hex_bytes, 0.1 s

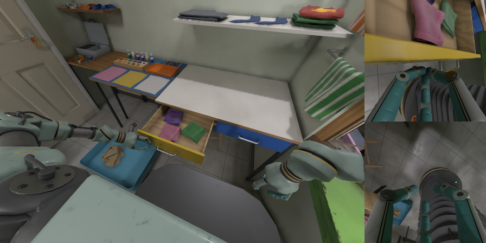R 318 519 129, -1 100 1, -38 0 -92, 37, tips 0 -26 147, 24 13 147, -23 14 147. L -207 650 396, 75 65 16, 63 -76 14, 0, tips 0 9 146, 7 -2 147, -6 -3 146. Base. Head 22 48. Camera 1321, 0 75 67, 100 0 0

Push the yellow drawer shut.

800800800800800800BCC8008008008008008008008008007FA80B7FE7F08137FBFFF800800800800800800800800800800800800800800
